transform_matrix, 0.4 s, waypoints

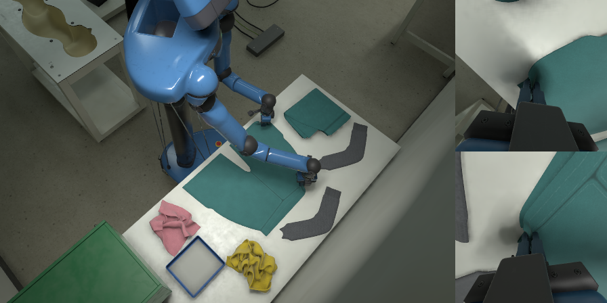R 611 -274 835, 1 0 -100, -98 -20 -1, 9. L 360 44 835, 0 0 -100, 20 -98 0, 8. Base. Camera 291 -973 2513, -5 43 -90, 98 19 3
right matrix: 0.205 -0.979 0.007 0.611 -0.979 -0.205 0.004 -0.274 -0.003 -0.007 -1.000 0.835; gripper: 0.009
left matrix: 0.980 0.197 0.004 0.360 0.197 -0.980 -0.002 0.044 0.003 0.002 -1.000 0.835; gripper: 0.008
base: 0.000 0.000 0.000

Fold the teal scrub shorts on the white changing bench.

right matrix: 0.204 -0.979 -0.002 0.604 -0.979 -0.204 0.002 -0.276 -0.002 0.001 -1.000 0.831
left matrix: 0.980 0.197 0.003 0.361 0.197 -0.980 -0.002 0.038 0.003 0.002 -1.000 0.832; gripper: 0.003
